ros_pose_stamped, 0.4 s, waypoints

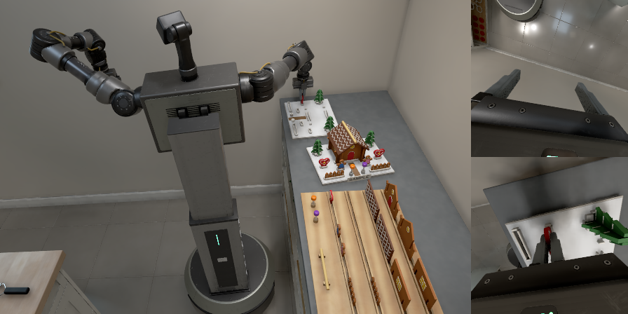R 592 -550 68, 0 0 -100, -6 -100 0, 6. L 441 455 334, 0 0 -100, 0 100 0, 110. Base. Camera -1089 -147 1189, 74 1 -67, -7 -99 -10
right_pose: {position: {x: 0.5921, y: -0.5502, z: 0.0685}, orientation: {x: -1.000, y: 0.028, z: -0.002, w: 0.001}}
right_gripper: {position: 0.0065}
left_pose: {position: {x: 0.4407, y: 0.4547, z: 0.3337}, orientation: {x: 0.000, y: 1.000, z: 0.000, w: 0.000}}
left_gripper: {position: 0.1100}
base: {forward: 0.0000, left: 0.0000, turn_left: 0.000}

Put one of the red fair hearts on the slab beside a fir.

right_pose: {position: {x: 0.5917, y: -0.5499, z: 0.0594}, orientation: {x: -1.000, y: 0.027, z: -0.002, w: 0.001}}
right_gripper: {position: 0.0036}
left_pose: {position: {x: 0.4405, y: 0.4547, z: 0.3338}, orientation: {x: 0.000, y: 1.000, z: 0.000, w: 0.000}}
